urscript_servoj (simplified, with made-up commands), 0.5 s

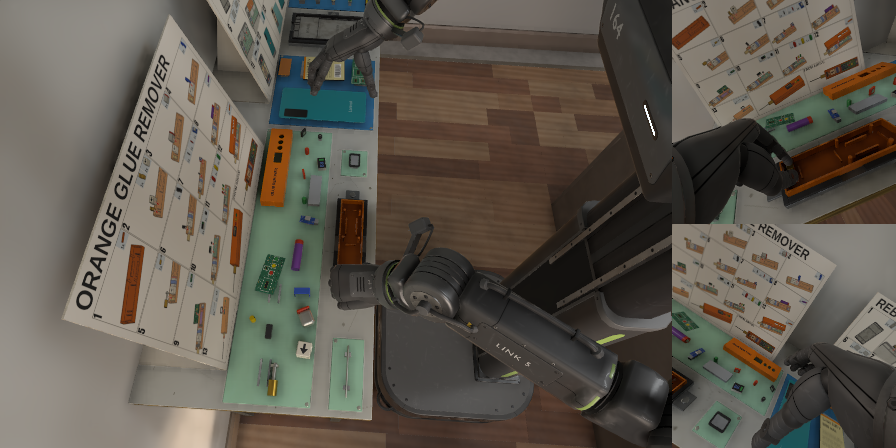R joints -10 61 -27 130 19 -52 61, 376 -227 144, 0 21 -98, 100 0 0, 81, tips 13 -10 103, 18 89 104, 3 90 105, -11 90 102, -24 88 86. L joints -19 15 -29 111 -9 -48 50, 349 62 34, 4 -34 -94, -99 -10 0, 2, tips 13 -28 104, 14 -48 105, 5 -38 52, -9 -35 47, -18 -35 43. Torso joints 922. Base. Camera 369 298 687, 1 -45 -89, -100 -6 2
right: servoj([-0.1729, 1.0635, -0.4672, 2.2700, 0.3366, -0.9149, 1.0687])
right: rq_move(0)
right: set_thumb([0.013, -0.010, 0.103])
right: set_index([0.018, 0.089, 0.104])
right: set_middle([0.003, 0.090, 0.105])
right: set_ring([-0.011, 0.090, 0.102])
right: set_little([-0.024, 0.088, 0.086])
left: servoj([-0.3281, 0.2657, -0.5095, 1.9455, -0.1611, -0.8332, 0.8737])
left: rq_move(249)
left: set_thumb([0.013, -0.028, 0.104])
left: set_index([0.014, -0.048, 0.105])
left: set_middle([0.005, -0.038, 0.052])
left: set_ring([-0.009, -0.035, 0.047])
left: set_little([-0.018, -0.035, 0.043])
set_torso([0.922])
set_base([0.000, 0.000, 0.0000])

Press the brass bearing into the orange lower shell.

right: servoj([-0.1740, 1.0644, -0.4665, 2.2703, 0.3364, -0.9138, 1.0693])
left: servoj([-0.3154, 0.3604, -0.5102, 1.9198, 0.0235, -0.6910, 0.8633])
left: rq_move(255)
left: set_thumb([0.014, -0.037, 0.101])
left: set_index([0.016, -0.039, 0.101])
set_base([0.000, 0.000, 0.0001])
